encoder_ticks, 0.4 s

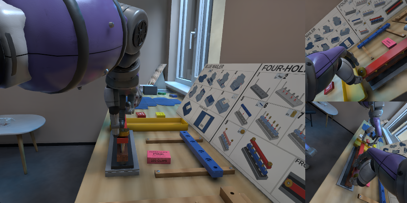R joints 94 53 -59 115 95 -71 -29, 446 -101 107, 0 0 -100, 9 100 0, 35, tips 15 22 124, 24 71 125, 6 71 125, -10 40 66. L joints 103 52 -73 133 46 -87 71, 474 124 107, 0 0 -100, -100 10 0, 35, tips 15 -22 124, 23 -71 125, 6 -72 125, -10 -40 65. Torso joints 325. Base. Camera 448 -521 247, 18 97 -19, 98 -18 4
3118,2648,1377,3361,3125,1241,1716,35,15,22,124,24,71,125,6,71,125,-10,40,66,3217,2641,1216,3558,2574,1061,2854,35,15,-22,124,23,-71,125,6,-72,125,-10,-40,65,325,0,0,2048

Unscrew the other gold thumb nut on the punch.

3107,2685,1396,3351,3102,1264,1773,34,15,23,124,24,71,126,6,71,126,-10,40,66,3218,2649,1208,3609,2588,1093,2810,35,15,-21,125,23,-71,125,6,-72,126,-10,-40,66,325,0,0,2048
